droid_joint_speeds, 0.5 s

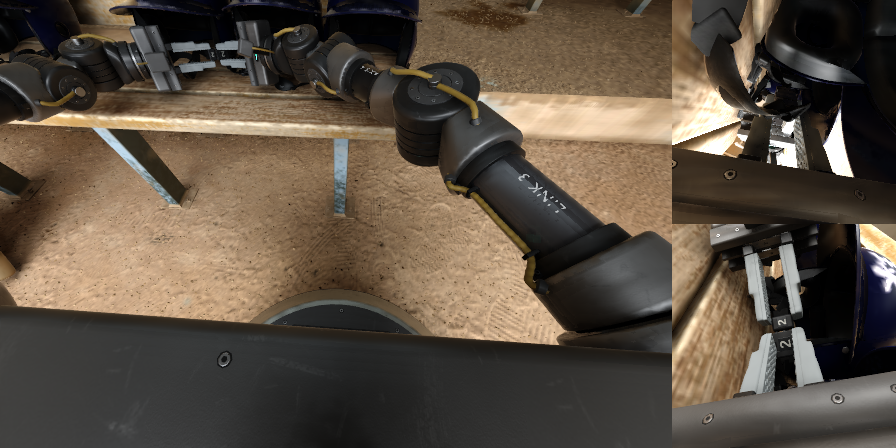R joints 90 -19 -107 29 5 24 -152, 711 296 54, 31 94 -16, 30 6 95, 18. L joints 93 58 -106 74 9 44 -163, 698 333 57, 49 -87 -10, 29 5 96, 22. Torso joints 73. Head 4 59. Camera 118 5 323, 51 3 -86, 7 -100 0

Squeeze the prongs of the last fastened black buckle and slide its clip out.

[0.00, -0.01, 0.00, -0.02, 0.00, 0.01, 0.00, 0.89, -0.02, 0.01, 0.02, 0.01, 0.00, -0.02, 0.04, 1.00, 0.000, 0.00, 0.00]
